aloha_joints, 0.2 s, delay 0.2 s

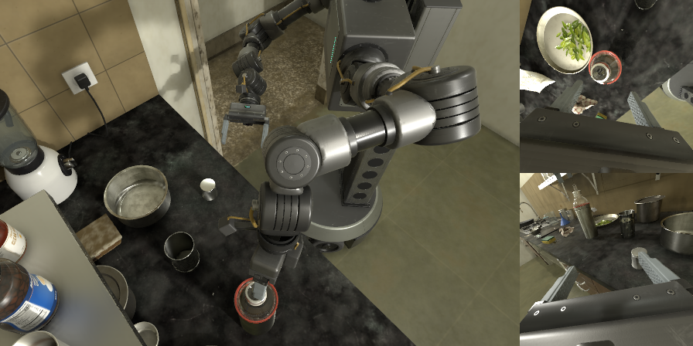R joints 55 -1 -79 102 -21 -23 -120, 385 280 135, 7 97 -24, 100 -7 0, 110. L joints 11 131 -27 92 -69 30 -113, 289 729 305, 9 17 -98, -33 -93 -19, 83. Torso joints 670. Camera 288 935 967, 4 -55 -84, -100 -6 -1
[0.197, 2.281, -0.470, 1.599, -1.206, 0.526, -1.968, 0.75, 0.954, -0.011, -1.382, 1.773, -0.372, -0.394, -2.088, 1.00, 0.670]

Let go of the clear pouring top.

[0.548, 2.364, -0.550, 2.037, -1.204, 0.196, -1.343, 0.81, 0.957, -0.013, -1.381, 1.773, -0.375, -0.396, -2.084, 1.00, 0.669]
